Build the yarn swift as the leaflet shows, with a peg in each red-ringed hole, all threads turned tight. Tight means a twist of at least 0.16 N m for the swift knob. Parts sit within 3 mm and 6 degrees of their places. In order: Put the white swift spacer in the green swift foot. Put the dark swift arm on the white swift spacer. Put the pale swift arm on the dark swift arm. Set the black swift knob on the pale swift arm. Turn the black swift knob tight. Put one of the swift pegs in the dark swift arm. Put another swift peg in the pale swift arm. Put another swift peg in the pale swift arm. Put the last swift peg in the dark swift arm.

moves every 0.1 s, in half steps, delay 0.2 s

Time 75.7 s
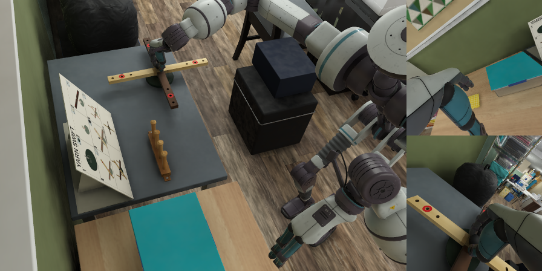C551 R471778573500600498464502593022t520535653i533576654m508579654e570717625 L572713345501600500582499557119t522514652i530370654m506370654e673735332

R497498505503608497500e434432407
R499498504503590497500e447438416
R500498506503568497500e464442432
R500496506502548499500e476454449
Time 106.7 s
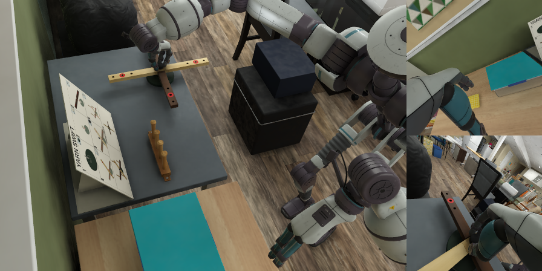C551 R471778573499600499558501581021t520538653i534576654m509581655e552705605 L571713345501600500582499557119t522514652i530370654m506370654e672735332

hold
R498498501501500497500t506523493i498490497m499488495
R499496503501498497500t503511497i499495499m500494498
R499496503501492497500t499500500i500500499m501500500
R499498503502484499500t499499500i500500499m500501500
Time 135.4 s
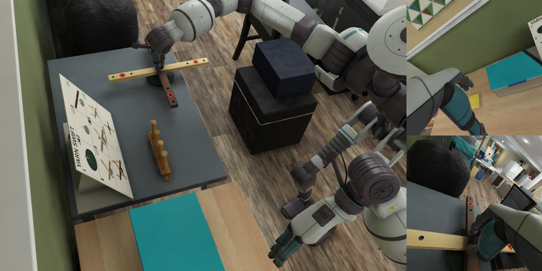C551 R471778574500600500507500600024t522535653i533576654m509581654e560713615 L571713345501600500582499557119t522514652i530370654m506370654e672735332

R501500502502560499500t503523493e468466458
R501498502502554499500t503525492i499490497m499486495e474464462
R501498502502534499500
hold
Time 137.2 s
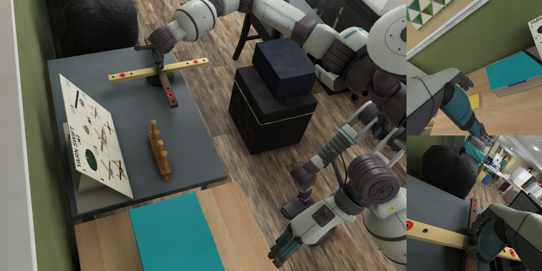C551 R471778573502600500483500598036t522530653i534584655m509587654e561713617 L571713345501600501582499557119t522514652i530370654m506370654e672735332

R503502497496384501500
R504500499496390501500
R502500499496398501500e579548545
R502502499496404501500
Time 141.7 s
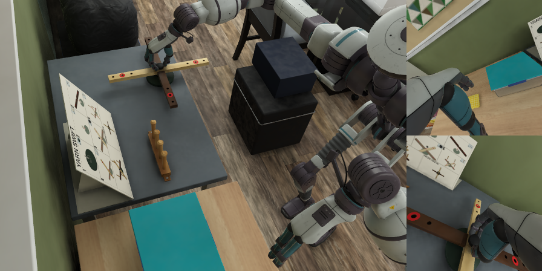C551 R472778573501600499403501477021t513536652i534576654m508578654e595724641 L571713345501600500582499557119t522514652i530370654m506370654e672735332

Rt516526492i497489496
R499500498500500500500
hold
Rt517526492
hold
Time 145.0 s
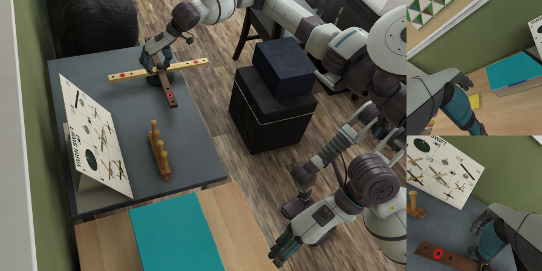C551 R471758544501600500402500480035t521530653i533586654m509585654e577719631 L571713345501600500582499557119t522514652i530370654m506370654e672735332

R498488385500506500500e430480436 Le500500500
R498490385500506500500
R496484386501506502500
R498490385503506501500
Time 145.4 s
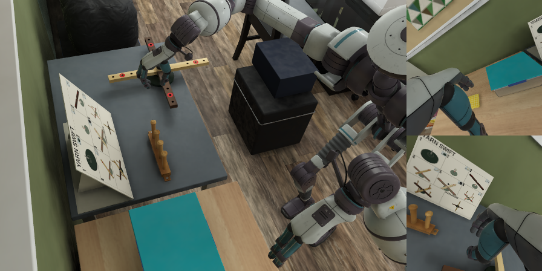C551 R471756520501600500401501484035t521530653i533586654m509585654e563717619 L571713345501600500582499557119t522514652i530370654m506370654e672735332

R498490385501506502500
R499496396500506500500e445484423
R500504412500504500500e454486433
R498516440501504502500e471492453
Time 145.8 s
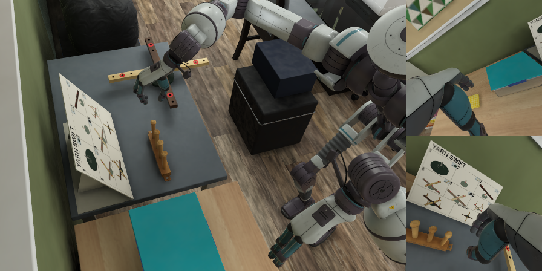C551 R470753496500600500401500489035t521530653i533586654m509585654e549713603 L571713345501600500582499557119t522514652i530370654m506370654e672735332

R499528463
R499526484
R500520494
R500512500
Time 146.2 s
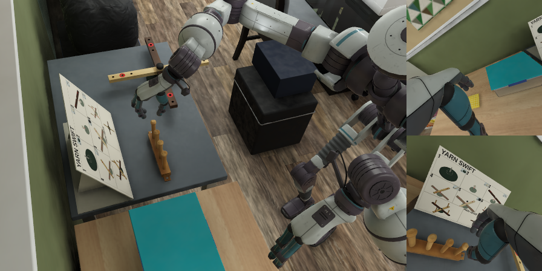C551 R470756482500600501400500491035t521530653i533586654m509585654e543711592 L571713345501600500582499557119t522514652i530370654m506370654e672735332

hold
hold
hold
R505512503
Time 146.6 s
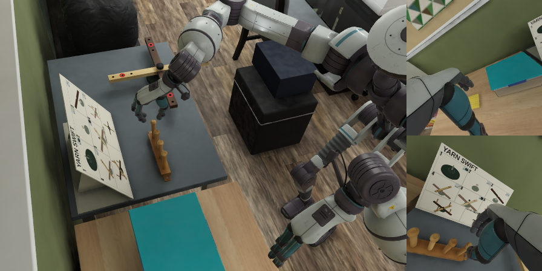C551 R470759482500600500400500491035t521530653i533586654m509585654e542712591 L571713345501600500582499557119t522514652i530370654m506370654e672735332

R510526505
R510542505497500499500
R505550503
R501554502
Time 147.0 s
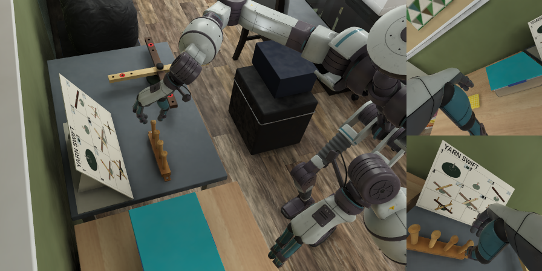C551 R472762482500600500400500491035t521530653i533586654m509585654e543713592 L571713345501600501582499557119t522514652i530370654m506370654e672735332

R500552500e501506502
R502538499e500502500
R502520499
R500508500
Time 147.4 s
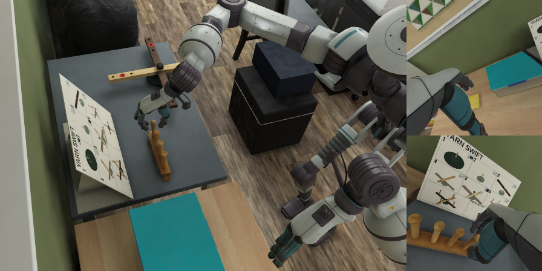C551 R472773482500600499400500491035t521530653i533586654m509585654e543716593 L571713345501600500582499557119t522514652i530370654m506370654e672735332

hold
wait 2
Rt500503500i500498500m500497500
Rt500505500i500496500m500496500
Rm500496500
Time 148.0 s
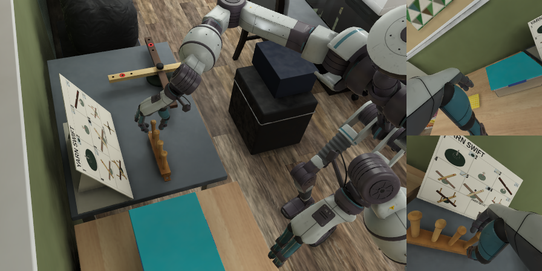C551 R472775482500600499400500491035t521530653i533586654m509585654e543716593 L571713345501600500582499557119t522514652i530370654m506370654e672735332

Rt500504500i500496500m500495500
Rt500504500i500496500m500496500
Ri500496500m500495500
Rt500504500i500496500m500495500
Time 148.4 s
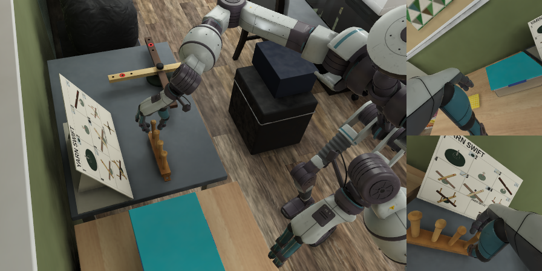C551 R472775482500600499400500491026t521535653i533582654m509580654e543716593 L571713345501600500582499557119t522514652i530370654m506370654e672735332

Rt500504500i500496500m500495500
Rt500504500i500496500m500495500
Rt500504500i500496500m500495500
Rt500504500i500496500m500495500
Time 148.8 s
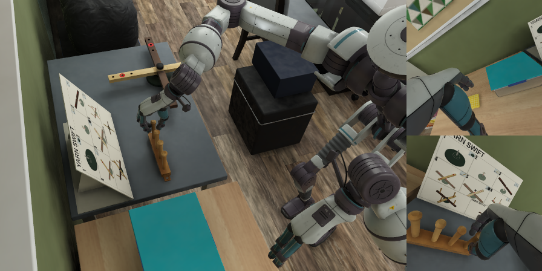C551 R472775482500600499400500491015t522540653i533576654m509574654e543716593 L571713345501600500582499557119t522514652i530370654m506370654e672735332

Rt500504500i500496500m500495500
Rt500502500i500499500m500499500
Rt500507498i500498499m499498499
Rt501513496i499495498m499496497
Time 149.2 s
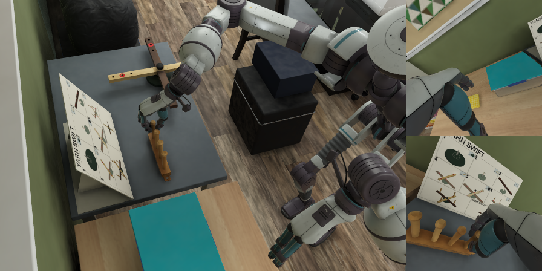C551 R472774482500600499400500491008t522543654i534572655m509569655e543716593 L571713345501600500582499557119t522514652i530370654m506370654e672735332

Rt501514495i499494498m499494497
R500496500t501511497i499493498
R500488500t501508498m500497499
R500476500m500499500
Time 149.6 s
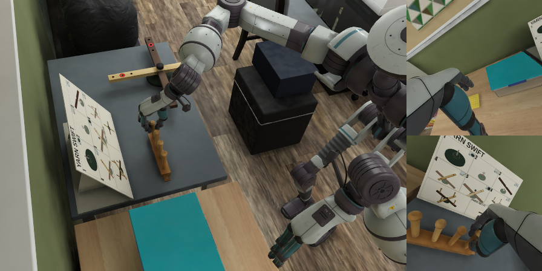C551 R472775482500600499400500491004t522546653i534573655m509567653e543716593 L571713345501600500582499557119t522514652i530370654m506370654e672735332

R500466500
R499456504
R499448511
R495450533
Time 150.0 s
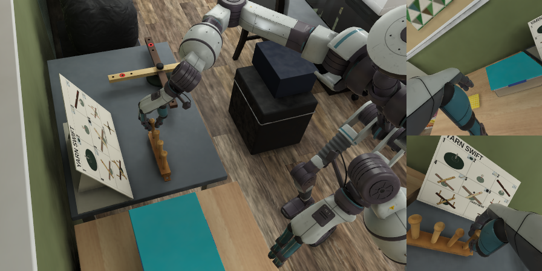C551 R472770482500600499400500491003t521546653i534573655m508565653e543716593 L571713345501600500582499557119t522514652i530370654m506370654e672735332

R492458563
R490470591t501509497i498492497
R489480606t501508497e549500571
R487488613
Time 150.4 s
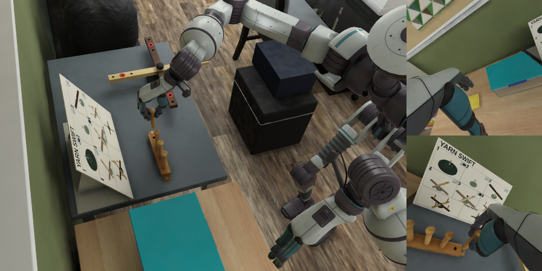C551 R471761489500600499400500491003t521546653i534573655m508565653e546714598 L571713345501600501582499557119t522514652i530370654m506370654e672735332

R487490613t501509497
R489492612t502510497i498491497
R487490613t502512497
R487490613t502512496i498490497m500499499
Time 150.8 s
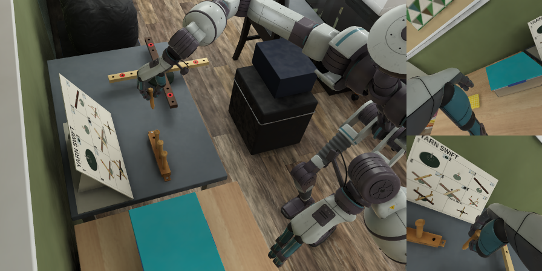C551 R468757511500600499400500491003t521546653i534573655m508565653e557715612 L572713345501600501582499557119t522514652i530370654m506370654e673735332

R487490613t502512496m500498499
R487488613502500499500
R487490615
R487488613e547512538
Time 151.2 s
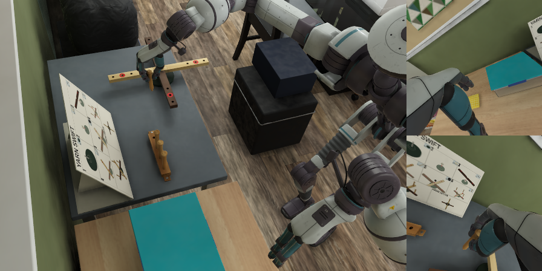C551 R466755534500600499400500491002t521547652i534573655m508565653e568717624 L571713345501600501582499557119t522514652i530370654m506370654e673735332

R487490613e547514536
R487490613e541514531
R485490614i497489496m500499500e538510528
R487494613e535510525
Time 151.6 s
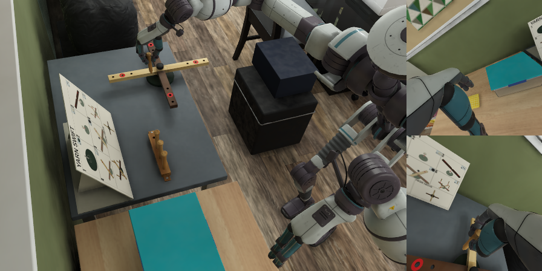C551 R463753558500600500400500491002t521547652i534573655m508565653e578719631 L571714345501600501582499557119t522514652i530370654m506370654e672735332

R487498613e534508523
R487500615e531508520
R487502615e526508517
R487504607e520506511
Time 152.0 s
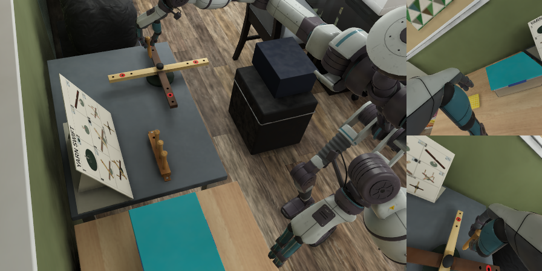C551 R460752581500600500400500491002t521546653i534573655m508565653e586721636 L571713345501600501582499557119t522514652i530370654m506370654e672735332

R489506593e517504507
R492510576e514504504
R494518554e509506501
R496522535
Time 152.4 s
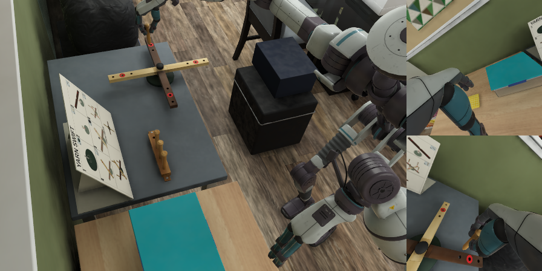C551 R457752603500600500400500491002t521546653i534573655m508565653e590723639 L571713345501600500582499557119t522514652i530370654m506370654e672735332

R497522518
R500520508t502508498i498491497m501501501
R501512502
hold
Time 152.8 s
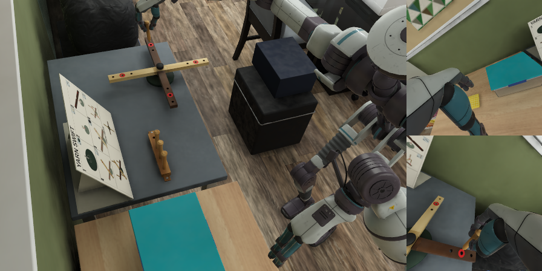C551 R456756612500600500400500491002t521546653i534573655m508565653e592723639 L571713345501600500582499557119t522514652i530370654m506370654e672735332

R500502500
hold
R500500500
R500498500500498500500
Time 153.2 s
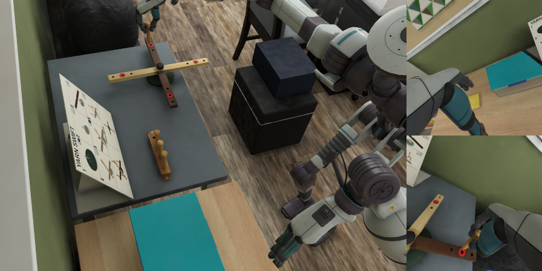C551 R456758612500600500400500491003t522546653i534573655m509565654e592724640 L571713345501600500582499557119t522514652i530370654m506370654e672735332

hold
R500500500
hold
R503502501498500501500
R508502504497500503500
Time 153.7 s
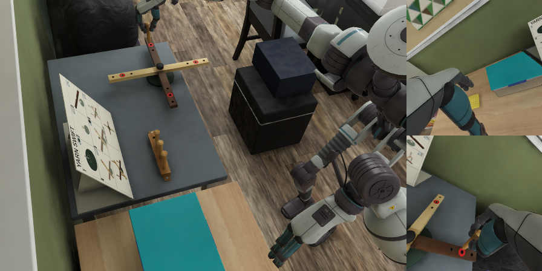C551 R456758612500600500400500490003t522546653i534573655m509565654e592723640 L571713345501600500582499557119t522514652i530370654m506370654e672735332

R511502507497500505500
R511502507496500508500
R510502505496500508500
R511504507495500506500
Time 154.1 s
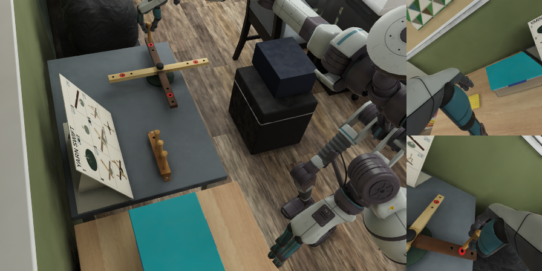C551 R458758613498600498401497490003t522546653i534573655m509565654e594724641 L571713345501600501582499557119t522514652i530370654m506370654e672735332

R508506506497500505500
R506510505
R503512501
R500512500
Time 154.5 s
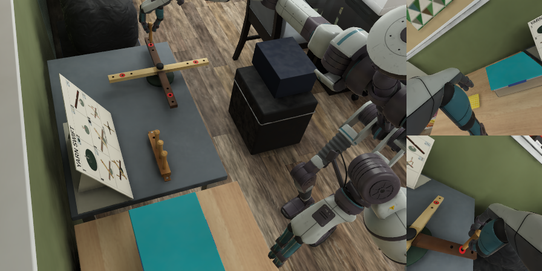C551 R459759614493600496401493490003t522546653i534573655m509565654e599725643 L571713345501600501582499557119t522514652i530370654m506370654e672735332

R500512500
R500512500
R500512500
R500510500
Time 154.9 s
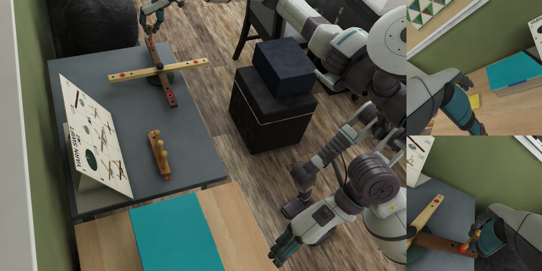C551 R459762614493600496401493491003t522546653i534573655m509565654e600725643 L571713345501600500582499557119t522514652i530370654m506370654e672735332

R500512500
R500512500
R500510500
hold
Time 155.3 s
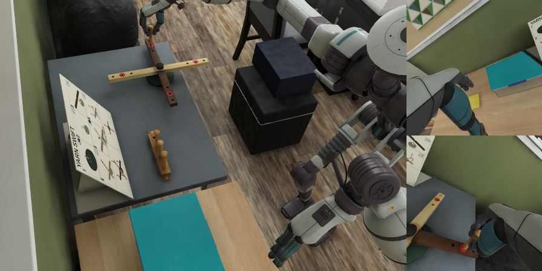C551 R459764614493600496401493491003t522546653i534573655m509565654e600725643 L571713345501600500582499557119t522514652i530370654m506370654e672735332

hold
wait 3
R499500498
hold
hold
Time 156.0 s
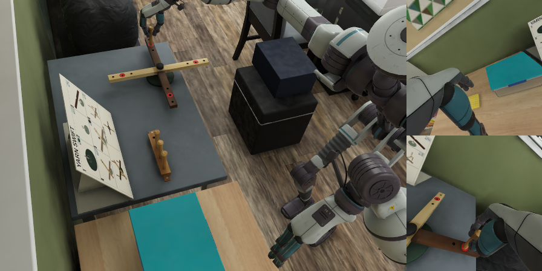C551 R459765614493600496401493491003t522546653i534573655m509565654e600725643 L571713345501600500582499557119t522514652i530370654m506370654e672735332

hold
Rt501504499i499495498
Rt500501500i500499500m500500501
Rt500499500i500501500m500501500
hold
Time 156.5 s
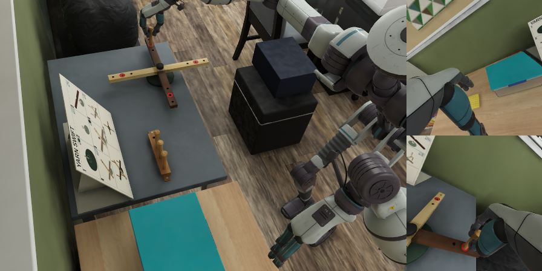C551 R459765614493600496401493491003t522546653i534573655m509565654e600725643 L571713345501600500582499557119t522514652i530370654m506370654e672735332

Rt500499500i499501500m500502500
Rt500499500m500503500
Rt500495499i500504499m500507500
Rt500490500i500508499m500515500
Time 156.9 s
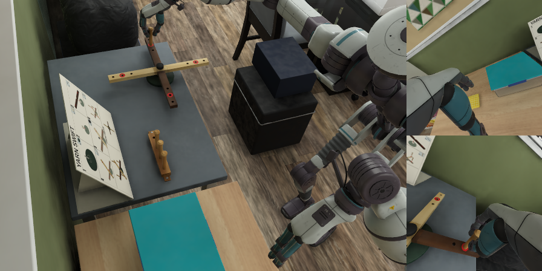C551 R459765614493600496401493491007t522544653i534575655m509566654e600725643 L571713345501600500582499557119t522514652i530370654m506370654e672735332

Rt500489500i500510499m500515500
Rt500491500i500508500m500512500
Ri500504500m500506501
Rt500498500i500500501
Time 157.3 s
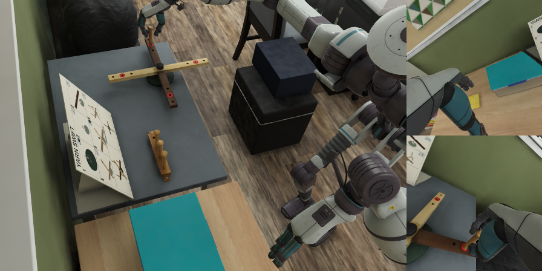C551 R459765614493600496401493491026t521535653i534583654m509580654e600725643 L571713345501600500582499557119t522514652i530370654m506370654e672735332

R500494500i500499500
R500486500
R500474500e499504498
R500464500e495506497
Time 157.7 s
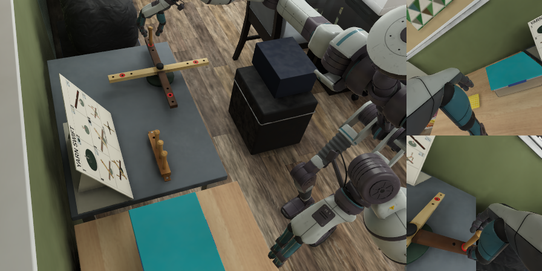C551 R459765614493600496401493491036t521530653i534586655m509586655e600725643 L571713345501600500582499557119t522514652i530370654m506370654e672735332

R500450500
R500434500
R500420492
R501420475
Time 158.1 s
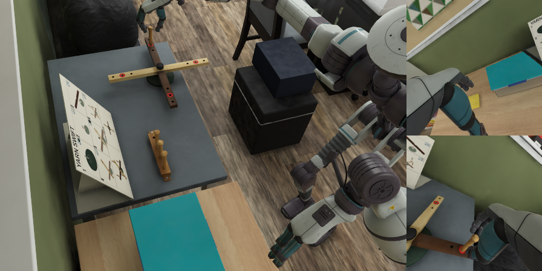C551 R459758614493600496401493491035t521530653i534585654m509586655e599726643 L571713345501600500582499557119t522514652i530370654m506370654e672735332

R504438446
R508466416e480496489
R510492396501502497500e480498489
R512506390e479496488
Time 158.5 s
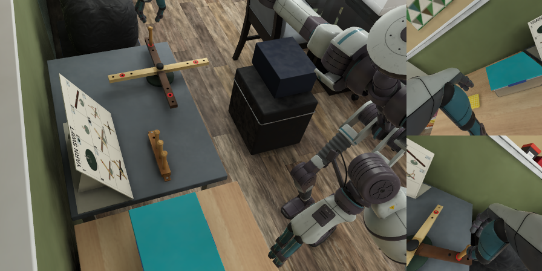C551 R460742609493600496401493491035t521530653i534585654m509586655e596723641 L571713345501600500582499557119t522514652i530370654m506370654e672735332

R511508388e476492489
R512510390e471490486
R513508391499500498500e466490483
R512508390501500497500e462490480
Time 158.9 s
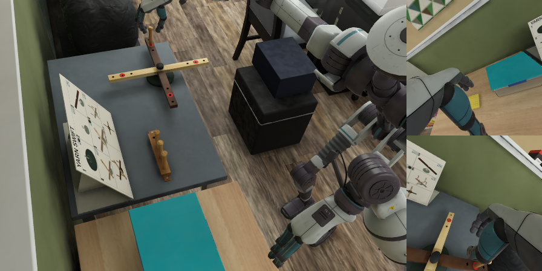C551 R462742587494600497401494491035t521530653i534585654m509586655e591723639 L571713345501600500582499557119t522514652i530370654m506370654e672735332

R512508390e457490476
R511508388
R512508390499502498500
R512508390
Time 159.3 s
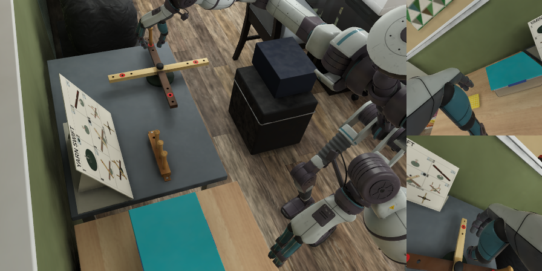C551 R465744564495600498400495492035t521530653i534585654m509586655e584721635 L571713345501600500582499557119t522514652i530370654m506370654e672735332

R513508391501500497500
R512508390
R512508390
R510508390499502498500e442484449
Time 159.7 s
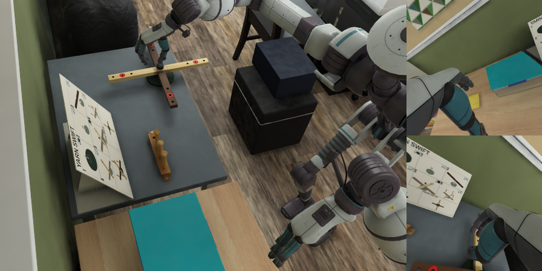C551 R468746542496600498400496493035t521530653i534585654m509586655e573718628 L571713345501600500582499557119t522514652i530370654m506370654e672735332

R510510390e442480442 Le504496499
R512508390502500499500
R514508389502500499500
R512508390
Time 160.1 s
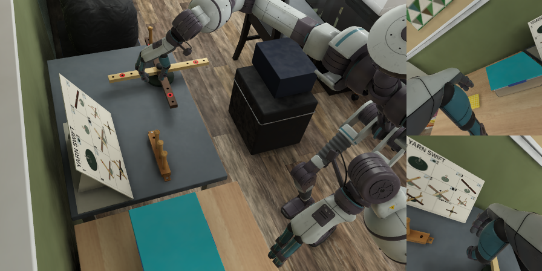C551 R470747519498600498400497494035t521530653i534585654m509586655e561715617 L571713345501600500582499557119t522514652i530370654m506370654e673734332

R510510390499500498500
R512508390501500497500e445486423
R512510390e447486418
R513514391e451486417
